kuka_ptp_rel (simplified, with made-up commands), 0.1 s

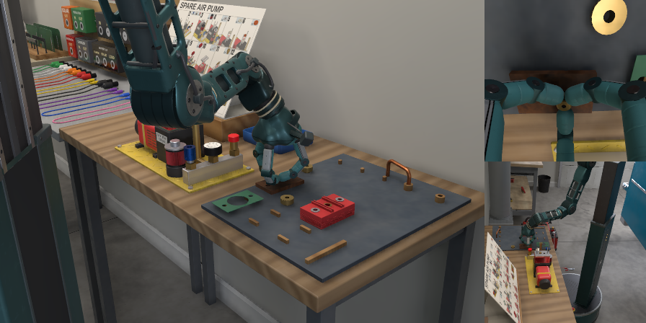R joints -68 13 79 -36 -74 -113, 287 355 13, 0 0 -100, -99 -11 0, 10, tips 0 -11 136, 8 4 136, -18 10 136. Torso joints 787. Base. Camera 253 -648 468, -3 93 -38, 100 2 -3

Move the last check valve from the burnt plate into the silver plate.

PTP_REL {A1 0.00, A2 -0.08, A3 1.27, A4 0.18, A5 -0.96, A6 -0.72}
GRIP(0.0)
